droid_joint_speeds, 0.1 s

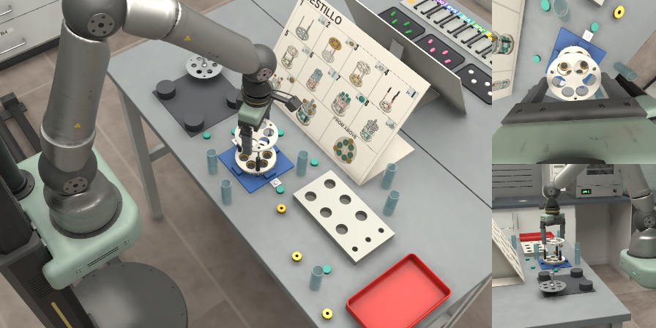R joints 10 15 -4 119 2 46 43, 449 -103 968, 0 0 -100, -86 -52 0, 101. Torso joints 505. Base. Camera -67 -767 2004, 35 47 -81, 81 -59 0

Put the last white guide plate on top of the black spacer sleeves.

[0.00, 0.00, 0.00, 0.02, 0.00, -0.01, 0.00, 0.13, 0.000, 0.000, 0.000, 0.00]
